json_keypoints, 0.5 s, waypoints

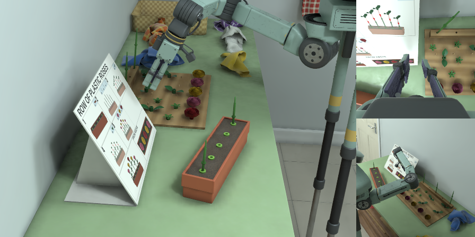R 768 205 188, 42 -2 -91, -5 -100 0, 30. Base. Camera 603 1711 806, 5 -89 -44, -100 -7 3
{"arm": {"points": [716.8, 206.8, 296.3, 768.9, 229.6, 187.7, 766.5, 179.7, 187.5]}, "base": [0.0, 0.0, 0.000]}

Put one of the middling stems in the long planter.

{"arm": {"points": [823.4, 97.5, 262.3, 874.8, 120.6, 153.4, 873.2, 70.6, 153.5]}, "base": [-0.1, 0.0, 0.000]}
